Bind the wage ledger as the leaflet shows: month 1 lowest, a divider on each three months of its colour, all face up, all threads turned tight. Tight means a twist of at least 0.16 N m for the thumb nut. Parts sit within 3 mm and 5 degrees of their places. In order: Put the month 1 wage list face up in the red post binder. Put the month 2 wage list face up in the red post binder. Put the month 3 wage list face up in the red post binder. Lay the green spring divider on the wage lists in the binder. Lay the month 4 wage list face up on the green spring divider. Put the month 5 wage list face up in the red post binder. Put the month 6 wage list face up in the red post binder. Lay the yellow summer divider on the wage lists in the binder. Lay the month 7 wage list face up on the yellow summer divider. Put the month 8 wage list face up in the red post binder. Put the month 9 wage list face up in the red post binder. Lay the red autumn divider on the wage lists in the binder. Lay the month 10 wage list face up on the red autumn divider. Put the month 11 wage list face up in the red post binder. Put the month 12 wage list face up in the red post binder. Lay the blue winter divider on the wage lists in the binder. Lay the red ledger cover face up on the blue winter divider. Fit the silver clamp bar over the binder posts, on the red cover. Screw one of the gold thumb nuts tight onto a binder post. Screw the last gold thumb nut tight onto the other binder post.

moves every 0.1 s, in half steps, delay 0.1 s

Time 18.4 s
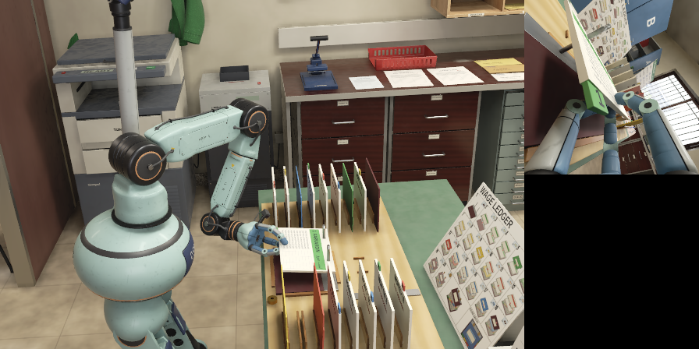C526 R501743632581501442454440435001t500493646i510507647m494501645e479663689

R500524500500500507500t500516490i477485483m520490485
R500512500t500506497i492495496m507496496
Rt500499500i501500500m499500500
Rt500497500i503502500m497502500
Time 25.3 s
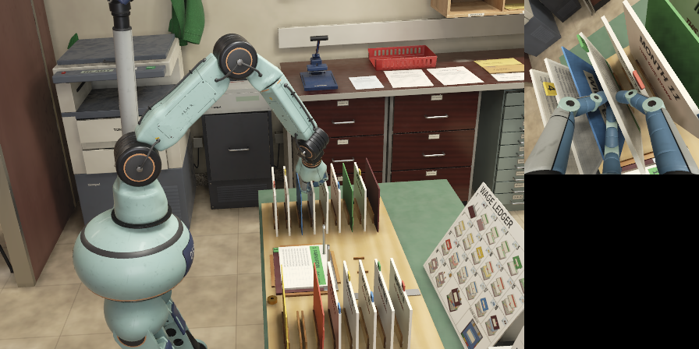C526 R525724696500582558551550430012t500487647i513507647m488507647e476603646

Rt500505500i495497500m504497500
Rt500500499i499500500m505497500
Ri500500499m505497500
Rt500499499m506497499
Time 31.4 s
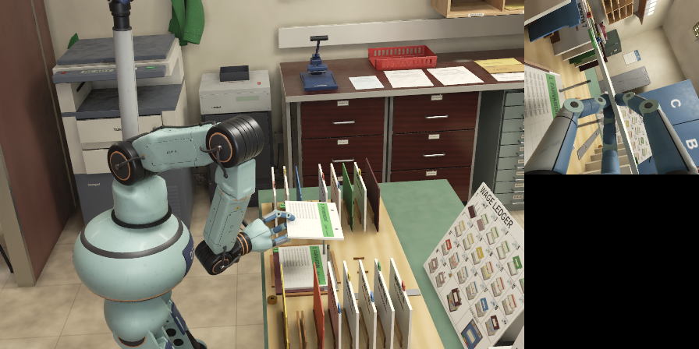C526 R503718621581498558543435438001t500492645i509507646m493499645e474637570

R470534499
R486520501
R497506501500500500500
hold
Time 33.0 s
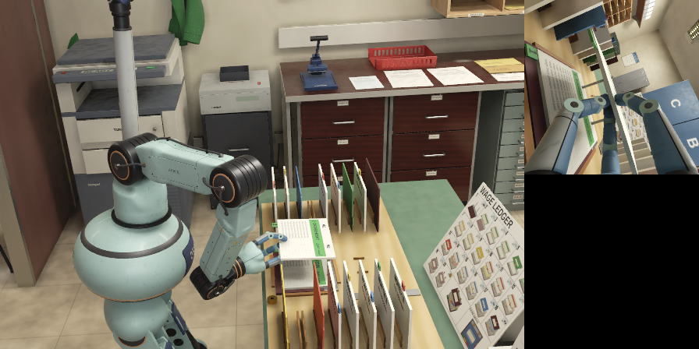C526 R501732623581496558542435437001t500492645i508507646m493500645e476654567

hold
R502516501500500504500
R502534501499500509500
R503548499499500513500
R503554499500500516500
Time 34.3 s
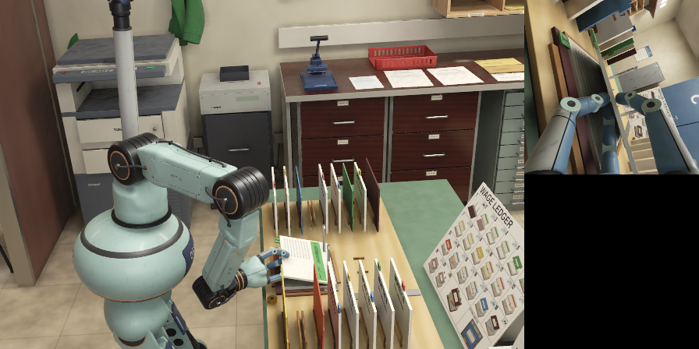C526 R501746623581507559551441437010t500488645i513510647m489500645e477662567

hold
Rm499502500
hold
Rm500502500
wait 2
R488500500t500496500i502500499m496507501
R475500499t500493501i504501500m493510502
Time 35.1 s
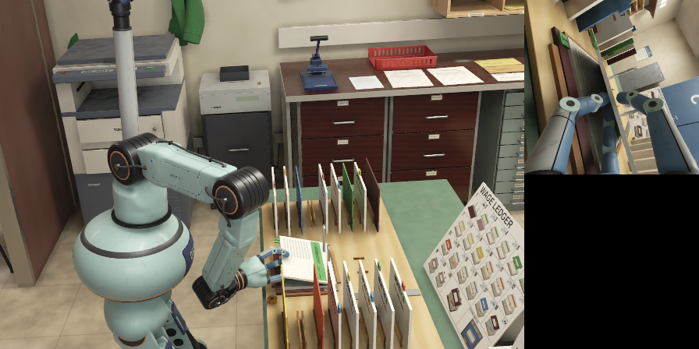C526 R501746623581506559551441437011t500488645i513510647m488502645e476662567

R466502499t500493501i504501500m493511502
R463500499m494509501
R462486501i502500500m497507501
R467468501
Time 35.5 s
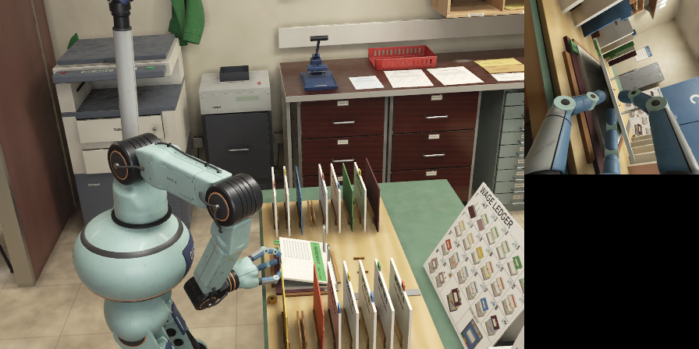C526 R492745623581506558550441437027t500480646i517510647m479513647e471663561

R486440492497500505500m500502500
R512418479494504510500t500499500m502497500
R537414468488506516500m503495499
R551418460482508522500
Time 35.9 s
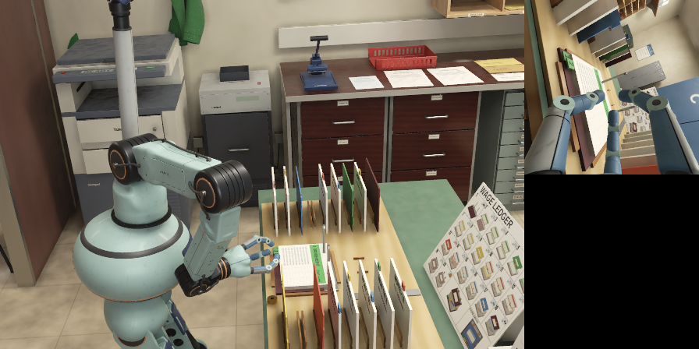C526 R493732620582513556552442438027t500480646i518510646m480514647e467640562

R557428457481512524500
R558434455481516524500
R557444457479516525500m500499500
R556450459479518525500
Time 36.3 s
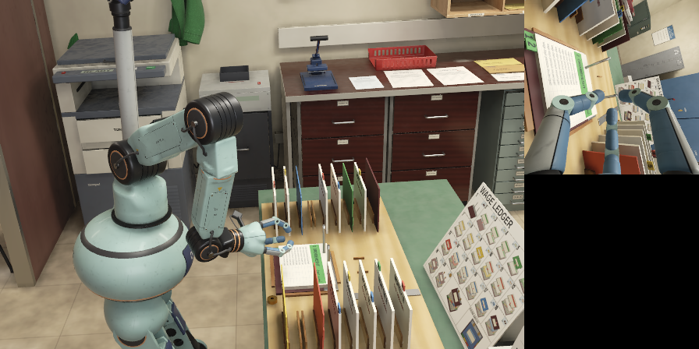C526 R505718610582536545557443441025t500479646i518510646m482511646e462606581

R553456461480518523500
R552460463480520523500
R550468462480520523500
R548474461480522523500
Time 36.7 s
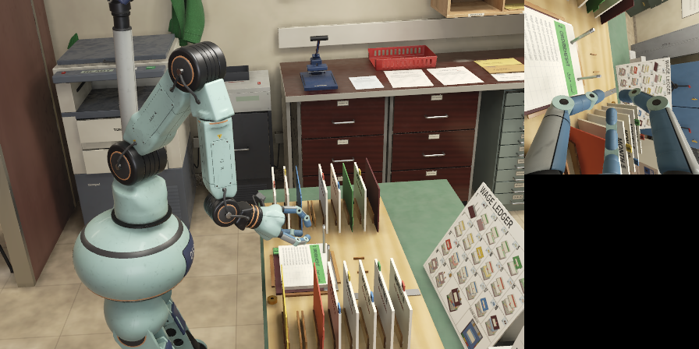C526 R516710601579556527559444442025t500479646i518510646m482510646e454589599

R547478458480522523500
R547482458481522524500
R547486458481522524500
R547488458480522523500
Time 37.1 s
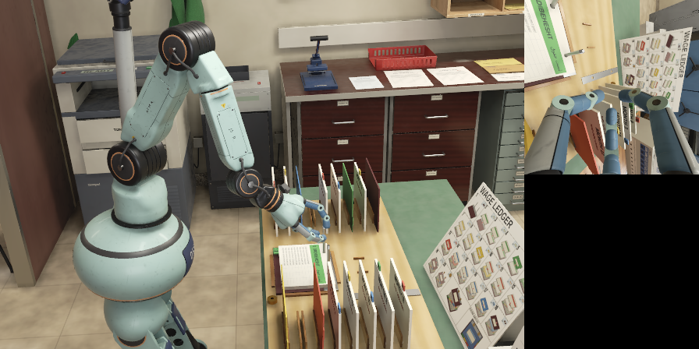C526 R526706591570571506560446440025t500479646i518510646m482510646e450583609

R545488459480522523500
R544488461481522524500
R544490461480522523500
R545490459480522523500
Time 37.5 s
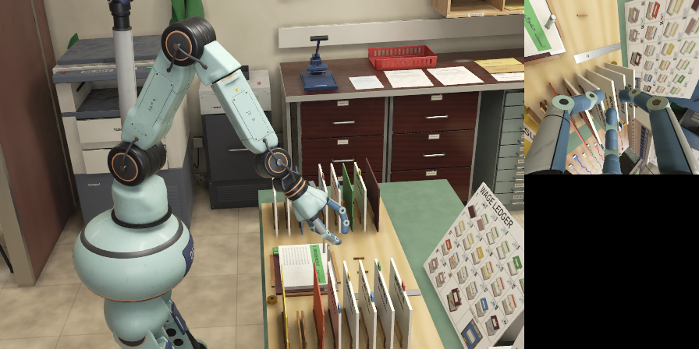C526 R536704582556581485559448438025t500479646i518510646m482510646e453584613

R543490462480522523500
R543490462480522523500
R542494464479522520500
R541496466479524520500
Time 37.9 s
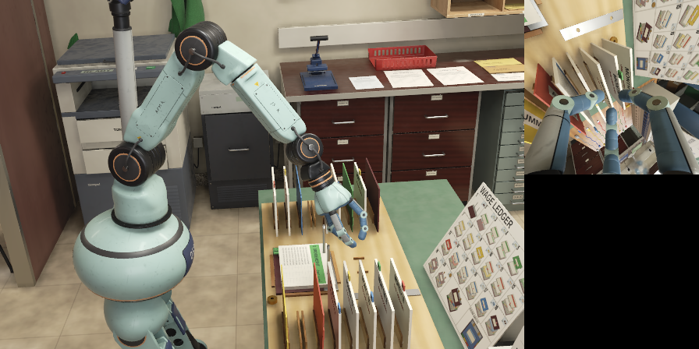C526 R544702573538585465557448436025t500479646i518510646m482510646e462589615

R540498468479524520500
R537504468479522520500
R535512467479524520500
R533518471480524518500
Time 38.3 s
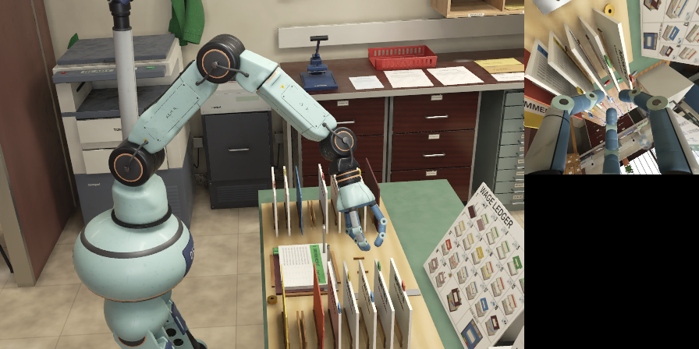C526 R553702564514582445553447434025t500479646i518510646m482510646e475601615

R527538477481520517500
R520556482484514512500
R511554490492508507500
R503540499497502501500
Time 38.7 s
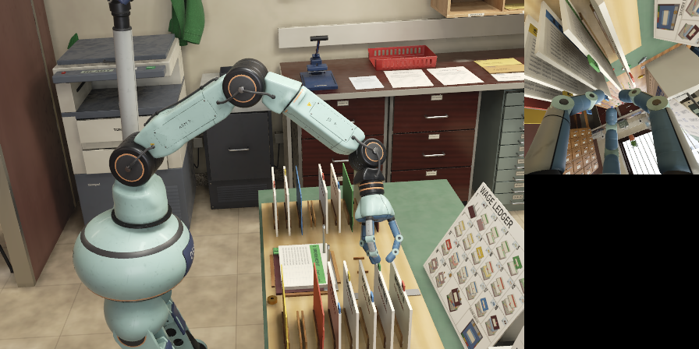C526 R557710560500577436551445434025t500479646i518510646m482510646e486616615

R499522502
R497508501
hold
hold
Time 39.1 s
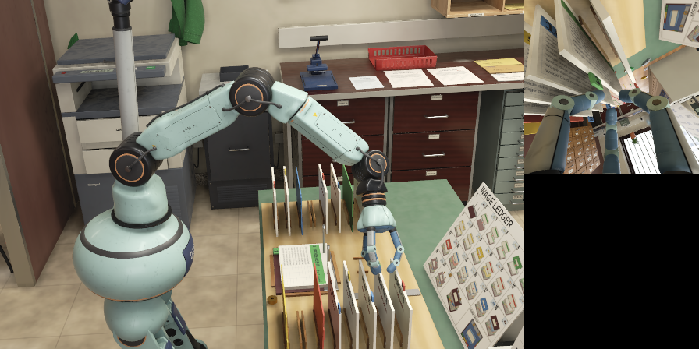C526 R557714560500577436551444434025t500479646i518510646m482510646e487617615

R501514498
R500528500
R500534500t500505498i493496497m507496497
R500534500t500502500i498499500m502499500
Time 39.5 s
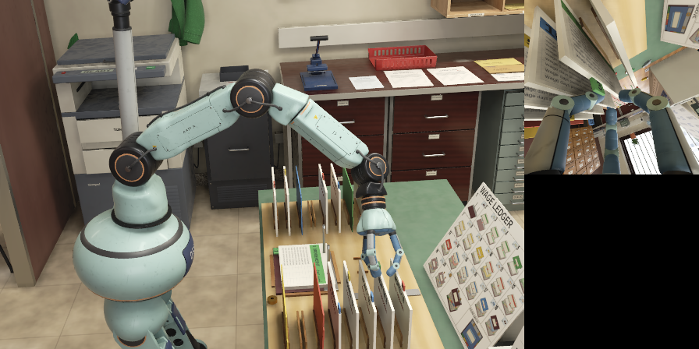C526 R557718560500577436550444434025t500479646i518510646m482510646e488619615

R500530500t500507498i491495496m509495496
R500524500t500499502i502501502m499501502
R500514500t500505498i493496497m507496497
Rt500497501i505503502m496503502
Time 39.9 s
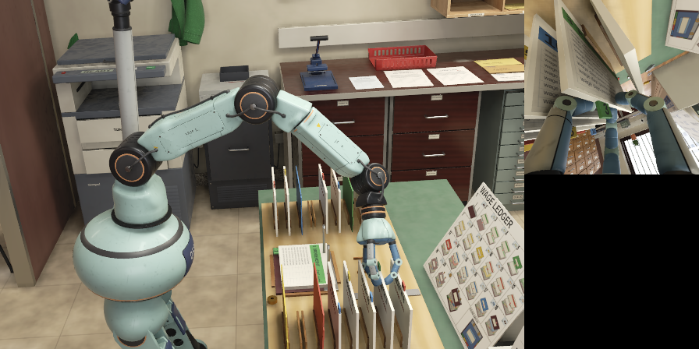C526 R557724560500577436551444434014t500483646i513507645m487507645e490623614

Ri504502502
Rt500501502i504502502m496503502
hold
R502500501m499501501
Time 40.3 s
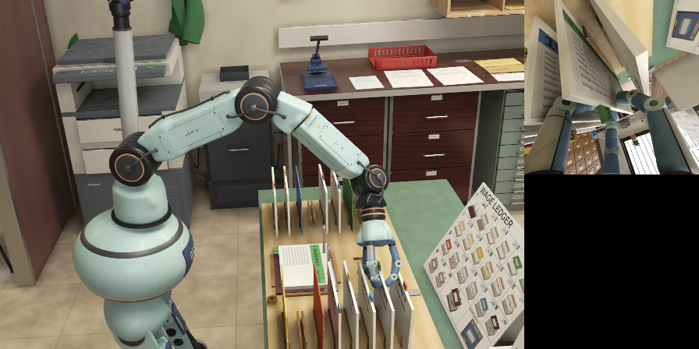C526 R557724560501577436551444434018t500483647i514508646m485509646e489622614

Rt500505500
Rt500506499m499500500
Rt500506500
Rt500505500
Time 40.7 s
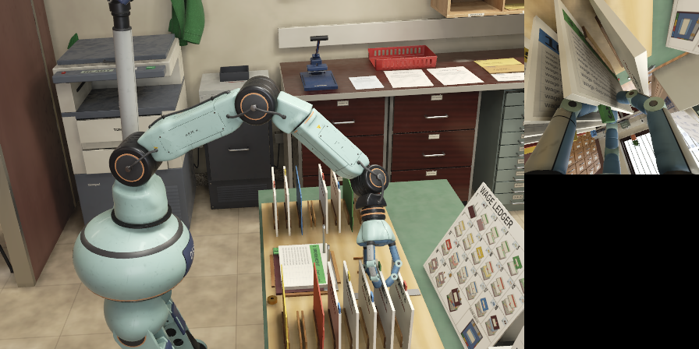C526 R557724560501577436550444434014t500490646i514508646m484510647e490623614

Rt500505500
Rt500504498i495497498m505497498
Rt500512492i485491491m516491491
Rt500518487i476485483m525486484
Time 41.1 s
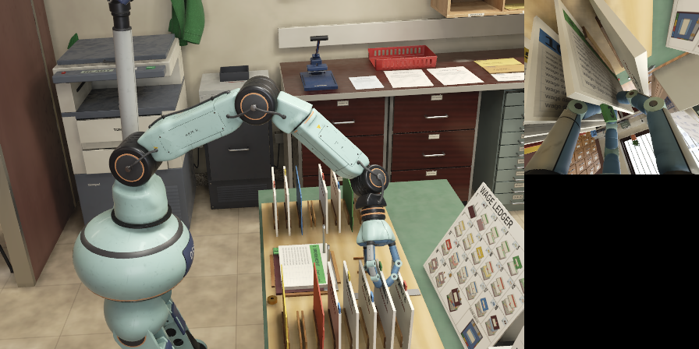C526 R557724560501577436551444434007t500494646i513508646m488507644e490623614

Rt500512493i484490490m514492492
Rt500508495i488492493m505497497
Rt500510494i485490491m507495496
Rt500513492i482488488m510494493
Rt500514491i481488487m512493492
Rt500516489i478486485m514492490
R500496500t500519487i475484481m517490487
R500478500
R499456502
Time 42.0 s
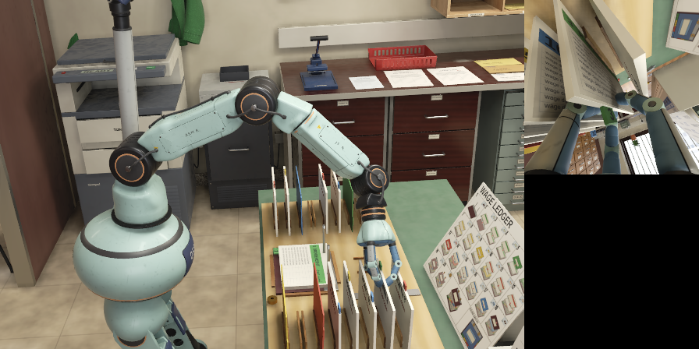C526 R557724560500577436551444434001t500495645i511507645m494504641e489622615

R499432506
R499414513
R499402525
R499402537
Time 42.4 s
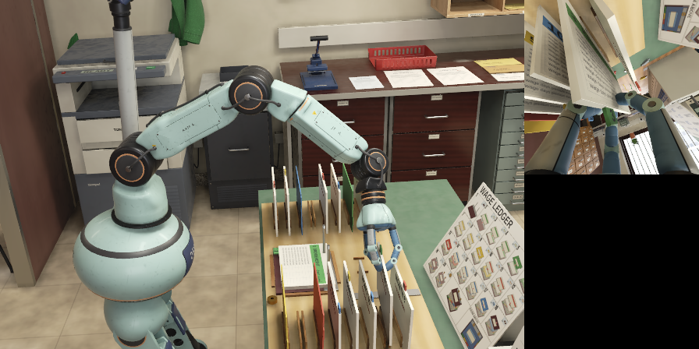C526 R557705563501577436551444434001t500495645i511508645m494503641e484612617

R500400544
R500402544
R500402544
R501404542504498498500
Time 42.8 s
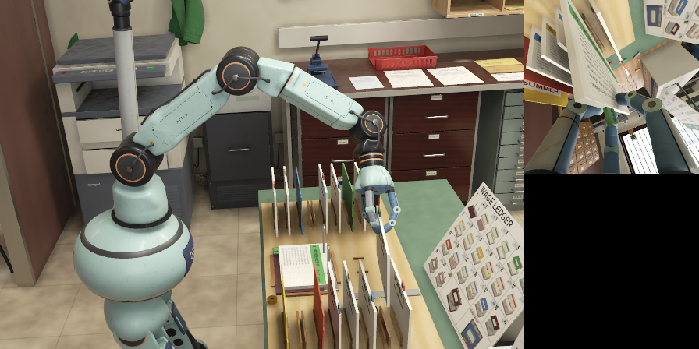C526 R557686572501577436551444434001t500495645i511508645m494503641e477602622

R497422533513496489500
R494442522521492480500
R493462512526490476500
R491476508526490476500
